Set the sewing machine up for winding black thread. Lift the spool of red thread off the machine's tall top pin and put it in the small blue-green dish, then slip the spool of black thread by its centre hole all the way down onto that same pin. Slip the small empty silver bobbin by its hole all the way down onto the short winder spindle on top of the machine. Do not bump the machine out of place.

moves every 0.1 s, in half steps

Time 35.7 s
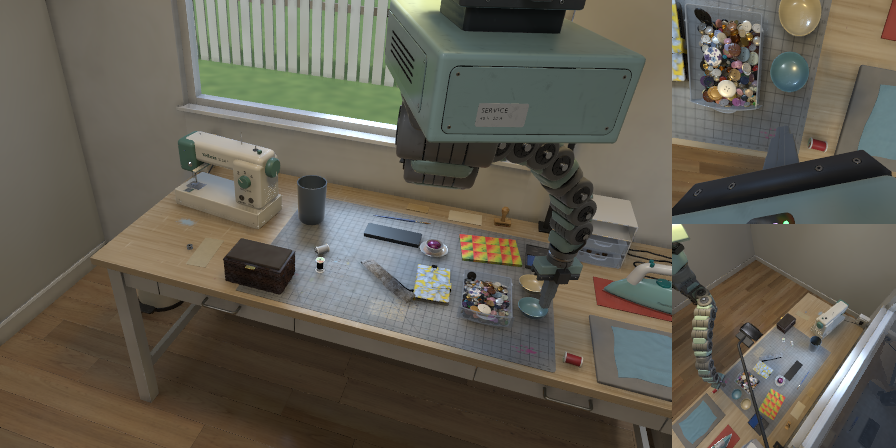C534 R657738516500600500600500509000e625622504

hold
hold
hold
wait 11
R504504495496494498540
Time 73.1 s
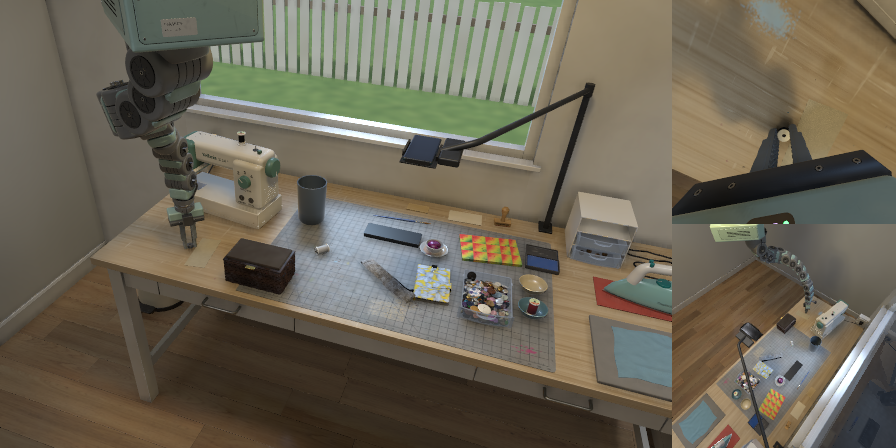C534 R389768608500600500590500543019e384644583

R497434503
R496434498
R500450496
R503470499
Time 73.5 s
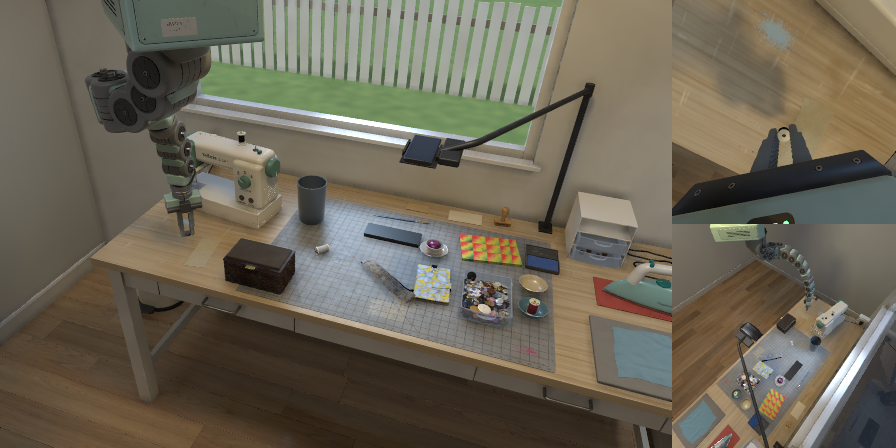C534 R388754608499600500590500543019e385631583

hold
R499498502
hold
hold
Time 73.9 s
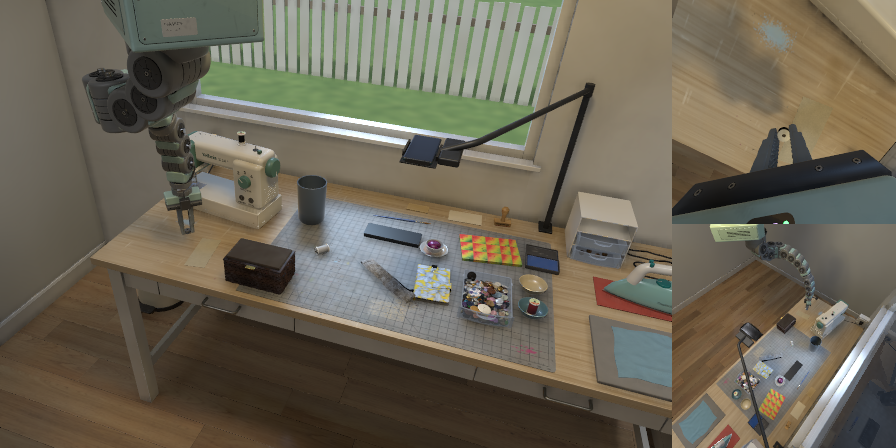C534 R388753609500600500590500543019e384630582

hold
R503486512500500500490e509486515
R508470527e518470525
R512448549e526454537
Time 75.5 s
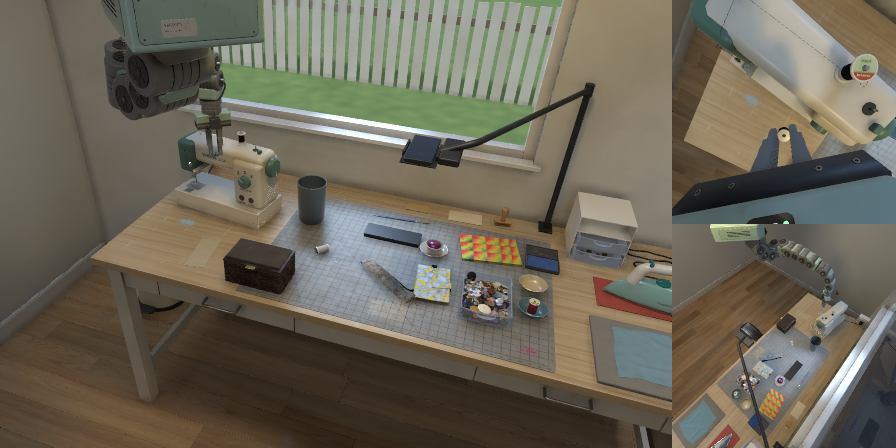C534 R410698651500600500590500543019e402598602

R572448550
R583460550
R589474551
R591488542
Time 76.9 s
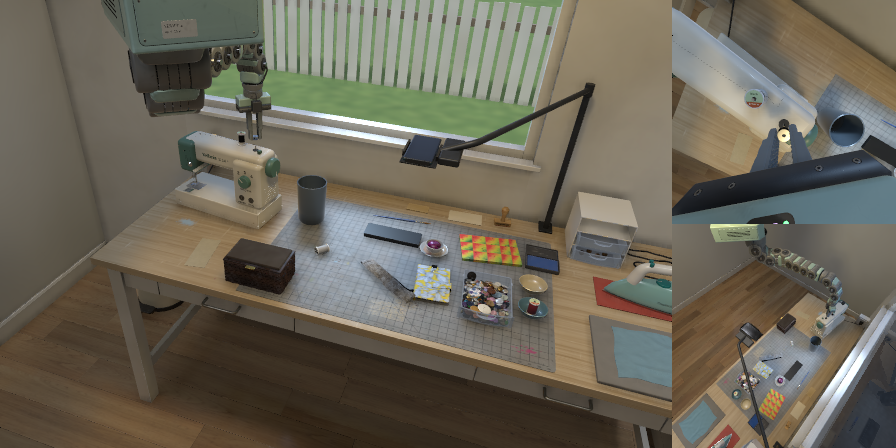C534 R440690666500600500590500543019e428600615

R503526499
R503530499
R497522501
R497514501
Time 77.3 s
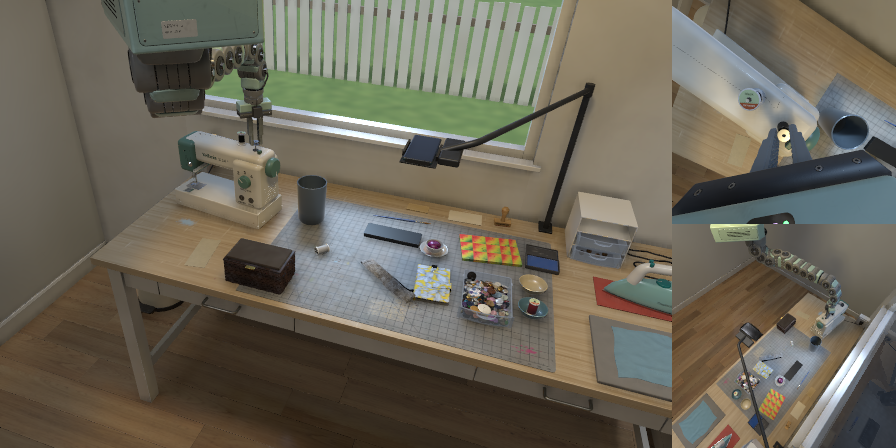C534 R440696666500600500590500543019e429605615

R500512500
R500510500
R501510498
R501510498
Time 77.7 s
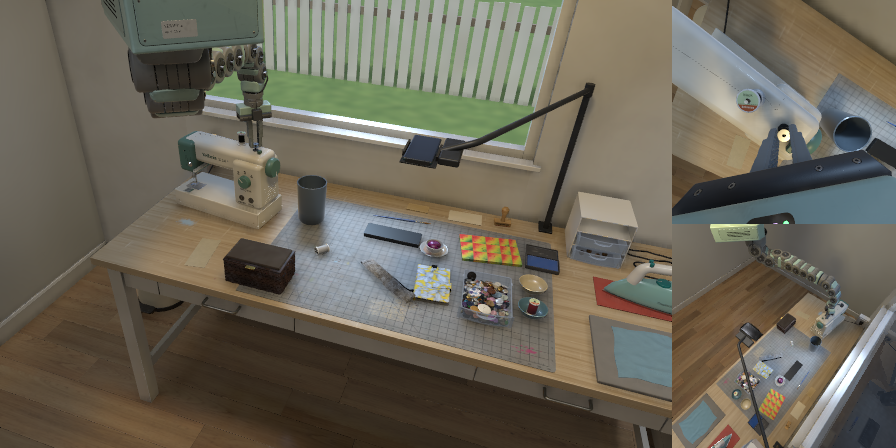C534 R440698666500600500590500543019e429606615

R501510498
R499514497
R501516498
R501516498
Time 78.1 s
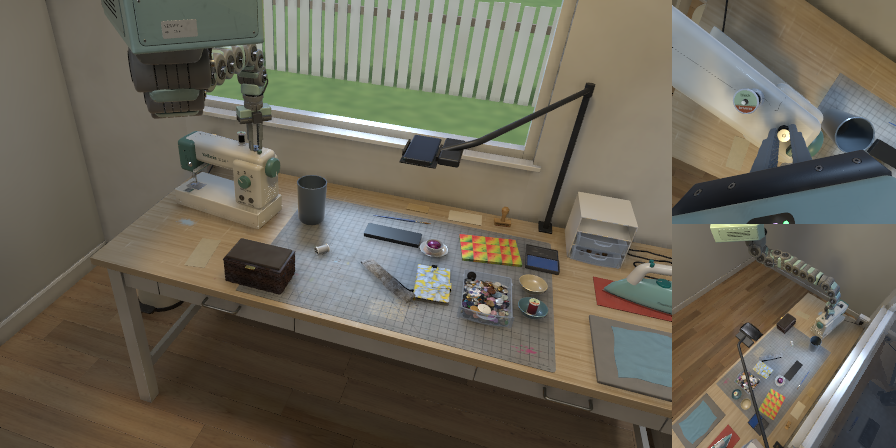C534 R440700666500600500590500543019e429608615

R501516498
hold
hold
R500514496
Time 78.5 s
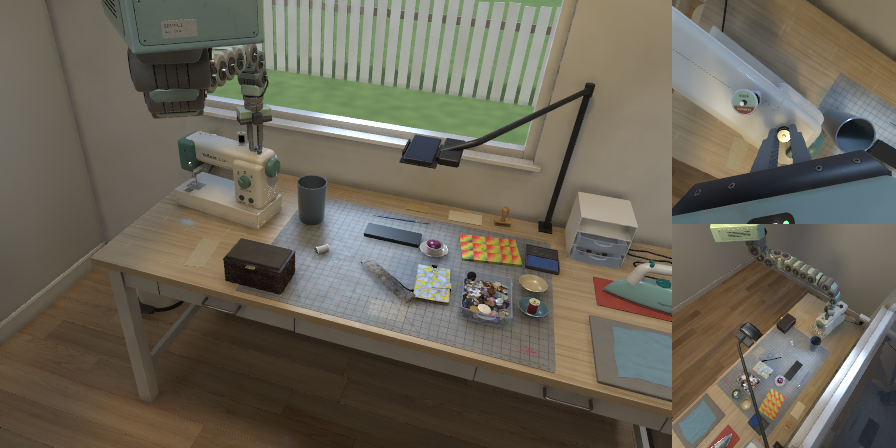C534 R440701666500600500590500543019e430609615

hold
hold
hold
R501506498
R500502500500500500514
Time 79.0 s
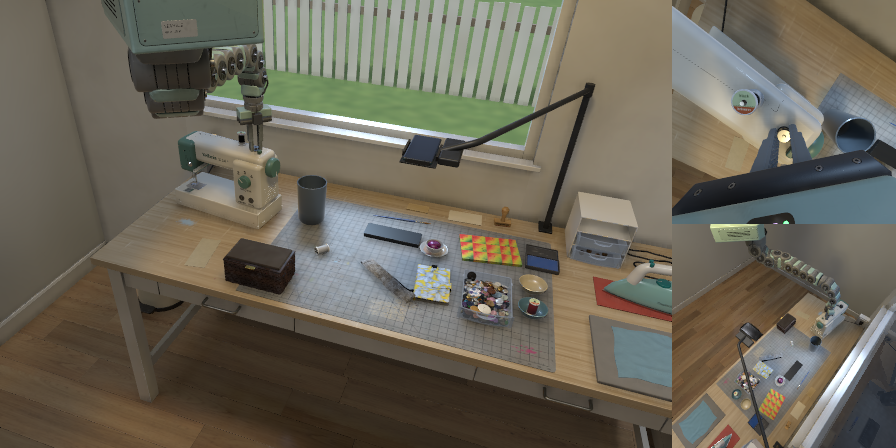C534 R440701666500600500590500543019e429609615

hold
R500500500
hold
R500500500
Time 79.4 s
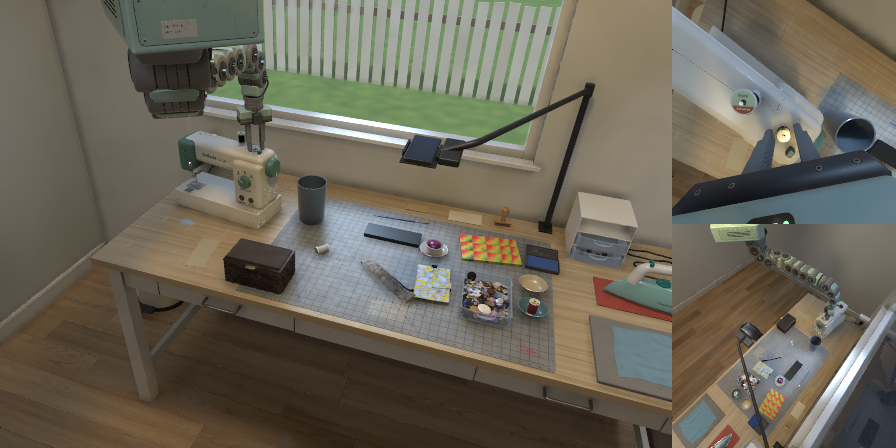C534 R440701666500600500590500543033e430609615

hold
R500498500
R500480500
R500456500500500500540
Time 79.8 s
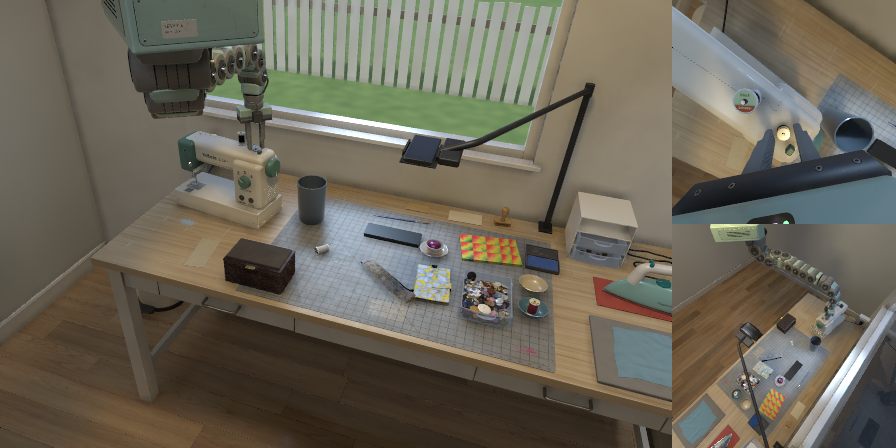C534 R440698666500600500590500543033e429608615

R500426500500500500540
R500404500500500500540
R498396504500500500540
R501404503498500499538
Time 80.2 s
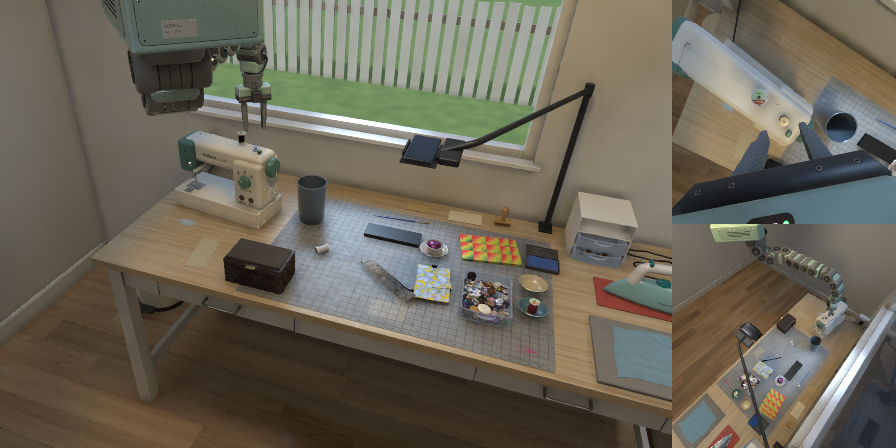C534 R440679666500600501590500543055e427594614

R500424500
R500450500
R501476498
hold
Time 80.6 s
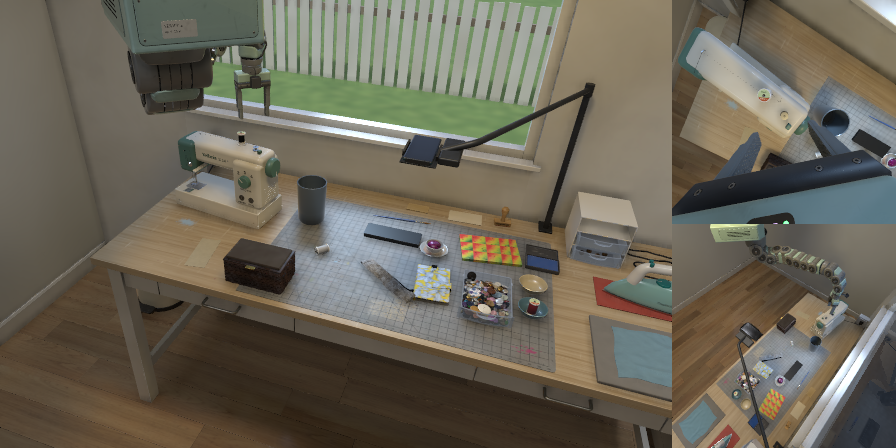C534 R440670666500600500590500543080e426588614

hold
hold
hold
hold
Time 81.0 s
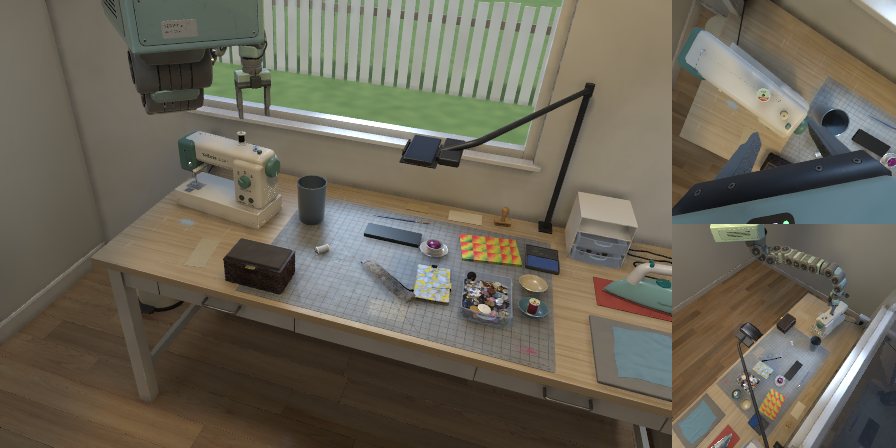C534 R440670666500600500590500543080e426588614

hold
hold
hold
hold
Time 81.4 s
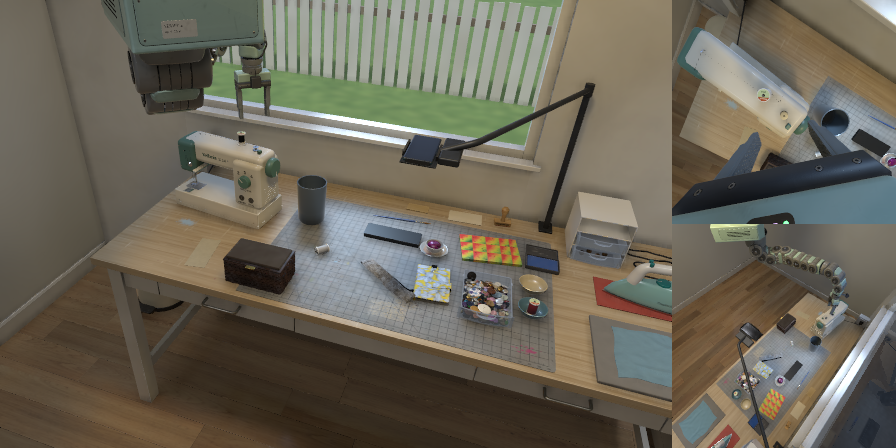C534 R440670666500600500590500543080e426588614

done
